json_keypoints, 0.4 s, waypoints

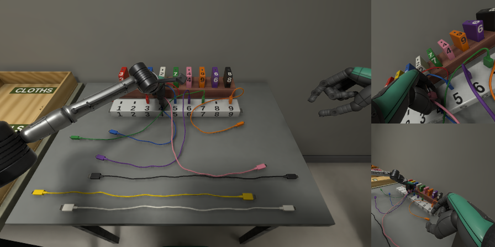R 422 -309 235, 3 58 -81, 91 33 27, 13, tips 15 27 124, 15 66 125, 6 44 74, -10 41 66, -21 39 59. L 644 90 52, 8 -5 -100, -100 -3 -8, 13, tips 16 -27 125, 15 -66 126, 7 -43 73, -10 -40 66, -21 -39 60. Base. Head 0 44. Camera 123 -1 519, 65 0 -76, 0 -100 0
{"right": {"points": [418.1, -378.7, 332.6, 406.8, -314.4, 230.6, 436.5, -303.6, 239.4], "thumb": [15.2, 27.3, 124.1], "index": [15.2, 66.4, 125.2], "middle": [6.1, 43.7, 74.4], "ring": [-9.5, 40.5, 65.7], "little": [-21.3, 38.7, 59.4]}, "left": {"points": [633.7, 96.2, 171.2, 627.3, 89.7, 50.4, 659.9, 90.6, 53.1], "thumb": [15.5, -26.8, 124.7], "index": [15.4, -65.8, 125.8], "middle": [6.8, -43.3, 72.7], "ring": [-10.1, -40.3, 66.2], "little": [-21.3, -39.0, 59.6]}, "base": [0.0, 0.0, 0.000], "head": [0.002, 0.767]}

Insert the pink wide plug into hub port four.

{"right": {"points": [418.9, -377.6, 332.9, 407.5, -313.4, 230.8, 437.1, -302.8, 239.5], "thumb": [15.2, 26.9, 124.1], "index": [14.7, 67.0, 125.3], "middle": [6.0, 43.8, 74.2], "ring": [-9.6, 40.5, 65.4], "little": [-20.9, 39.0, 60.0]}, "left": {"points": [633.6, 117.4, 165.6, 626.9, 110.8, 44.9, 658.8, 111.8, 47.3], "thumb": [13.7, -27.4, 123.6], "index": [15.2, -66.1, 125.8], "middle": [6.0, -43.2, 75.4], "ring": [-10.2, -40.4, 66.2], "little": [-21.0, -39.0, 59.7]}}
